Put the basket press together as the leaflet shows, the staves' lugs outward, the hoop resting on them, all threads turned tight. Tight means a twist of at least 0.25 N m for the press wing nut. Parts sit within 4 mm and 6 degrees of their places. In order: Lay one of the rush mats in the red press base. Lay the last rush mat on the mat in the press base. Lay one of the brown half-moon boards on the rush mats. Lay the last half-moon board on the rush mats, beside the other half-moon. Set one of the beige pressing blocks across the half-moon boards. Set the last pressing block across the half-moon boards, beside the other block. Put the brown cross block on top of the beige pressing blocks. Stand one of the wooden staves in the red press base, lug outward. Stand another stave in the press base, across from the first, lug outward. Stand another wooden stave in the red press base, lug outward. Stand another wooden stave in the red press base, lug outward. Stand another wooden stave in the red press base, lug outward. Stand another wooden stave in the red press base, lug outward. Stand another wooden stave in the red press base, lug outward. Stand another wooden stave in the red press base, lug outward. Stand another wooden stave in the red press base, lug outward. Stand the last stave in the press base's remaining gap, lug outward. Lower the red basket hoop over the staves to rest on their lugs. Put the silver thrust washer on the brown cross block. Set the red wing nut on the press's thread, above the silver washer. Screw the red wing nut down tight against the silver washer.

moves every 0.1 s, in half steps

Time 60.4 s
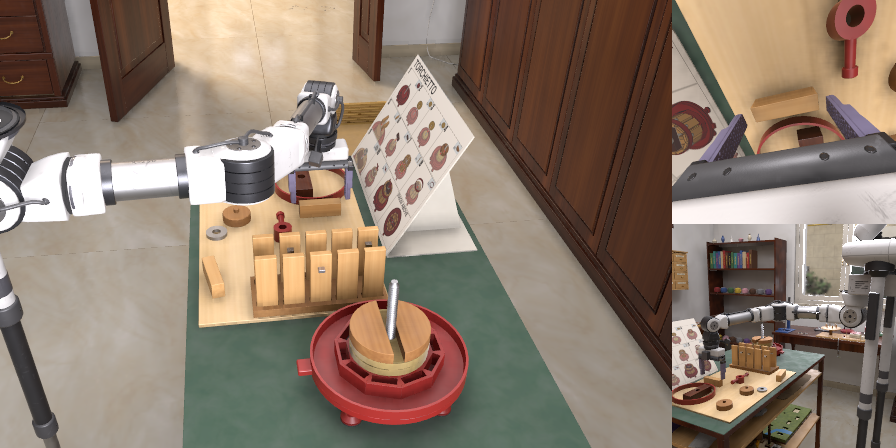C534 R496706573500600499401500486105e468639487

R499530501
R500528500
R499522499
hold
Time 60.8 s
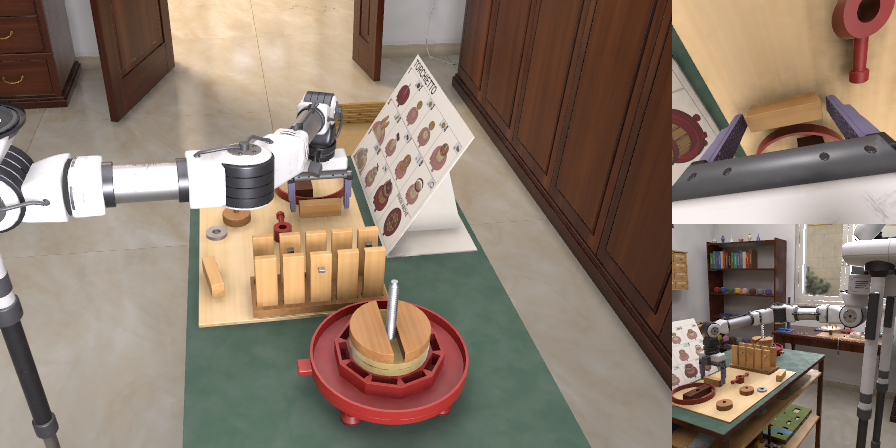C534 R495711573500600499401500486105e468642487

R500502500501498499500
hold
R500498500500500500460
R500498500500500500460
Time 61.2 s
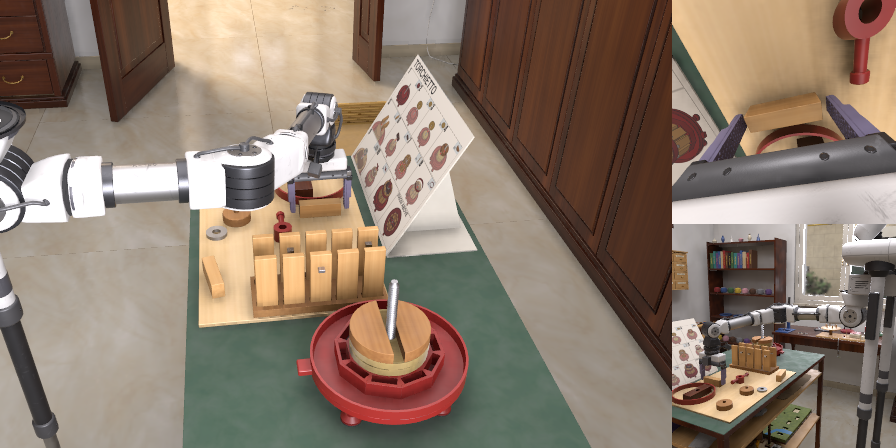C534 R495711573500600499401500485105e468642487

R501500501500500500460
hold
R500500500500500500460
R500500500500500500490
R500500500500500500490
R500500500500500500490
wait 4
